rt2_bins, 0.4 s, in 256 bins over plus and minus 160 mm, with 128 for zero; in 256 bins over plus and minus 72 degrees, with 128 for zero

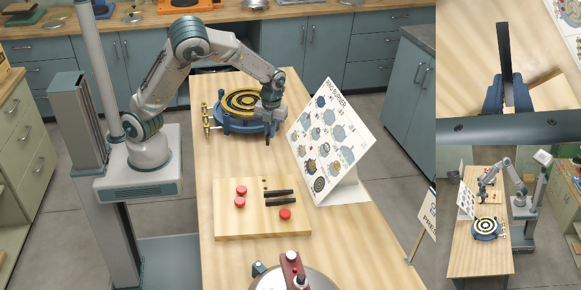R 504 16 144, 0 0 -100, 86 -50 0, 11. Base. Camera 258 -1050 922, 4 80 -60, 99 -9 -5

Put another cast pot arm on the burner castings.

0 140 203 140 128 128 192 254 128 128 128
